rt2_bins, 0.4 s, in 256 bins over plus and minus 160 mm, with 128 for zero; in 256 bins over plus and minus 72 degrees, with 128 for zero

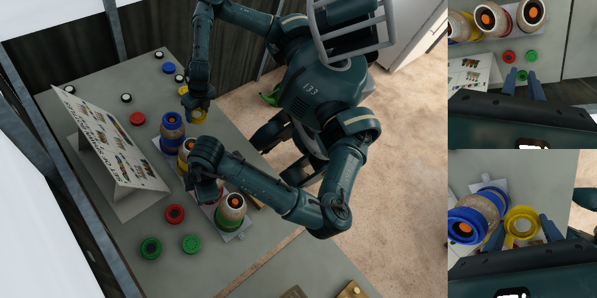R 426 -78 152, -1 0 -100, -91 -42 1, 66. L 509 276 282, 0 0 -100, 0 100 0, 23. Base. Camera 616 550 996, -24 -47 -85, -95 28 12

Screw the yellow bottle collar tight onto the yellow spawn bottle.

0 143 162 152 129 128 204 139 128 128 128 128 128 128 202 128 128 128
